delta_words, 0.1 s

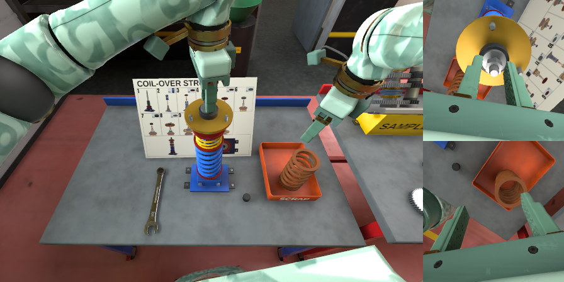R 242 331 292, -8 99 7, 64 0 77, 70. L -7 265 307, -1 100 1, -25 -1 97, 29. Base. Head -10 53. Camera 639, 0 80 60, 100 0 0

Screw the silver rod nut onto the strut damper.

R right 0 L down 1 ccw 4 E501500
